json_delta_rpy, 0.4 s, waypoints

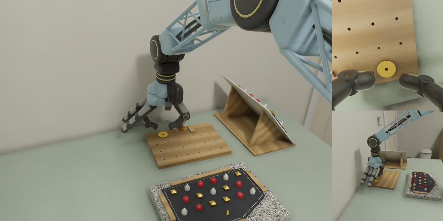R 930 -215 46, 3 4 -100, 52 85 5, 33, tips 0 -30 158, 30 125 157, 0 27 161, -30 125 157. Camera 204 274 640, 71 -49 -52, -57 -82 0

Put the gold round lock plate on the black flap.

{"arm": {"position": {"x": -0.1, "y": -0.8, "z": -23.7}, "rotation": {"roll": 0.0, "pitch": -0.1, "yaw": 0.0}, "grip": 0.21, "thumb": {"thumb_x": 0.0, "thumb_y": 1.0, "thumb_z": 0.1}, "index": {"index_x": 0.0, "index_y": -0.7, "index_z": 0.9}, "middle": {"middle_x": 0.0, "middle_y": -0.6, "middle_z": -0.2}, "ring": {"ring_x": 0.0, "ring_y": 0.8, "ring_z": -0.1}}}
